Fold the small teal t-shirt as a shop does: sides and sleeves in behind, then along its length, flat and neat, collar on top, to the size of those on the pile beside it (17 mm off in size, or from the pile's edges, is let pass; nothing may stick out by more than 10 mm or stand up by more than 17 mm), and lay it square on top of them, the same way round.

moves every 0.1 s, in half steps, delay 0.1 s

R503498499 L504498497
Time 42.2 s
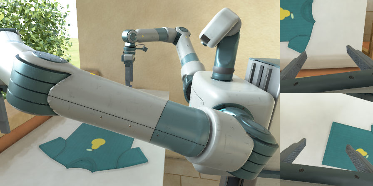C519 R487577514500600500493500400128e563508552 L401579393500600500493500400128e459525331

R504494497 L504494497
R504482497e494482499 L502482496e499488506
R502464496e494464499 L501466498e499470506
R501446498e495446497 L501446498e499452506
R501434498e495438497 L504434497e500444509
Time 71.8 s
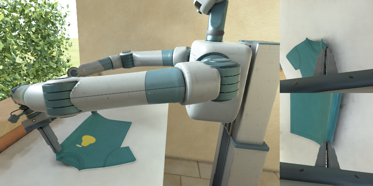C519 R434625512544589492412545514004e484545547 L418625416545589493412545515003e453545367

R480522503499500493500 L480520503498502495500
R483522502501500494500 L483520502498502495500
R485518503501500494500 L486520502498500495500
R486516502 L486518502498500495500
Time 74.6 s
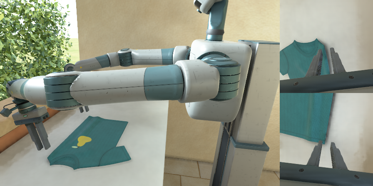C519 R419623515525597496404525516027e482542543 L403623419525597495405525516025e453541371

R503492499
hold
hold
hold
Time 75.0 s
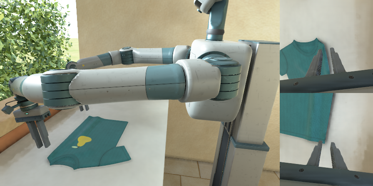C519 R419621515522597496404523516027e483539547 L403621419522598496404522516025e453539367

hold
hold
R507496499 L505496498
hold
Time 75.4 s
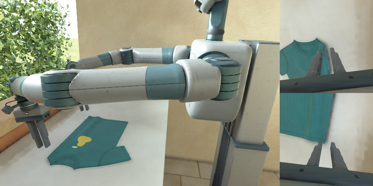C519 R419621515522597496404523516027e483539547 L403621419522598496404522516025e453539367

hold
hold
hold
Re496500491 Le498504512
R503490499 L503490499
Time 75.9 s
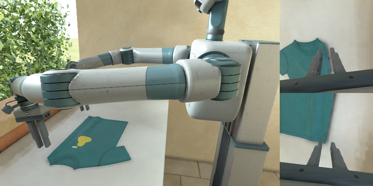C519 R420621515522597496404523516027e484539548 L404621419522598496404522516025e453539366

R503476499e497480494 L504476500e498482512
R503456499e497466494 L503456499e499466511
R502440501e497452494 L503440499e498454512
R503440499e497452492 L503440499e499452511
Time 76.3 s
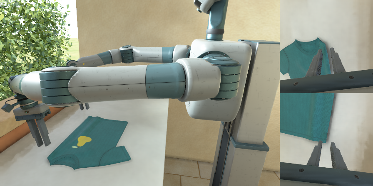C519 R420618515522597496404523516027e484536548 L404618419522597496404522516025e453536366

R503446499e496456491 L504446500e500456513
R503446499e496454491 L503446499e500452513
R503444499e496450491 L503444499e500450513
R503440499e496444491 L503440499e500446513
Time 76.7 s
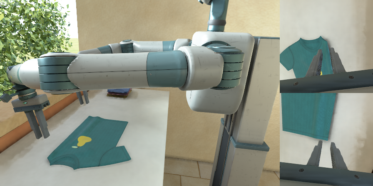C519 R420609515522597496404523516027e484528548 L404609419522597496404522516025e453527366

R503442499e496446491 L504442500e501448512
R503452499e497454489 L503452499e500454513
R503470499e498474490
Re497490489
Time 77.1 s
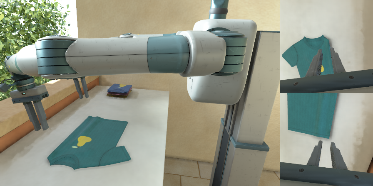C519 R420600515522597496404522516027e484518548 L404600419522598496404522516025e453518366

L503496499
hold
hold
hold
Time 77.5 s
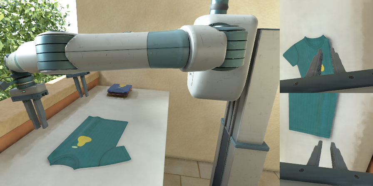C519 R420599515522597496404523516027e484517548 L404599419522597496404522516025e453516366

hold
R519500499501500503516 L520500497499500502516
R534504495502500505500 L534504495500500504500
R554508492503500508500 L554508492501500507500
